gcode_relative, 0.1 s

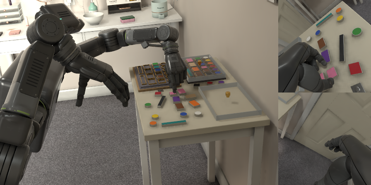R 368 -329 263, 0 0 -100, 100 0 0, 96, tips 15 -12 123, 21 106 124, 4 106 125, -13 107 122, -28 104 102. L 595 187 35, 0 -2 -100, -14 99 -2, 20, tips 15 -23 125, 15 -71 125, 6 -44 74, -10 -40 66, -22 -39 60. Base. Camera 478 -1168 684, -1 90 -44, 100 -2 -8

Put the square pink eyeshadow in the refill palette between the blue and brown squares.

T2 G91 G1 X0.2 Y0.0 Z-6.1 A0.0 B0.0 C0.0 S19.3
